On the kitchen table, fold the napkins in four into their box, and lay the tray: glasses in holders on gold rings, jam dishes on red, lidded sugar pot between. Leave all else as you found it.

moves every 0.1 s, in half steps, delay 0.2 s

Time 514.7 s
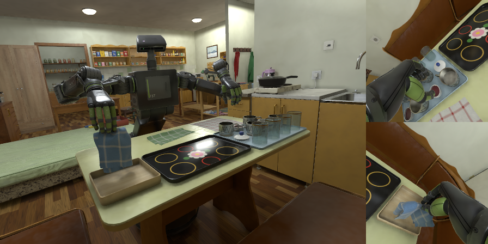C513 R438539405509599486556484419000t515540625i523552626m505552626r488547622l472548609e362510478 L561539508500600500457500590043t514482624i521424625m504424625r488423621l472421609e575534589

R472510544511500506500
R479514534508500506500
R486516526507500505500
R492518515507498505500
R497518505505500503500
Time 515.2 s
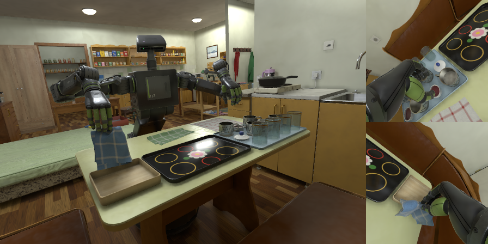C513 R429542418502600495556495417000t515540625i523552626m505552626r488547622l472548609e353510485 L561539508500600500457500590043t514482624i521424625m504424625r488423621l472421609e575534589

R505516496504500502500
R509514489504500502500
R514510480
R519506473
R525504468e533500477
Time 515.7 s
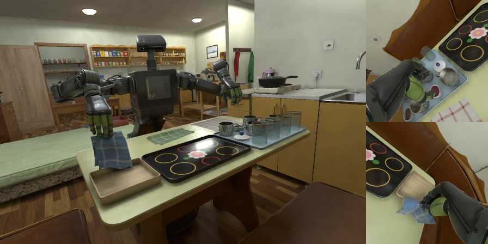C513 R429546418500600500557500418000t515540625i523552626m505552626r488547622l472548609e355511483 L561539508500600500457500590043t514482624i521424625m504424625r488423621l472421609e575534589

R525504465e533496477
R523506466e536502477
R523510469e533508479
R523512469498500501500
R522518467501500502500
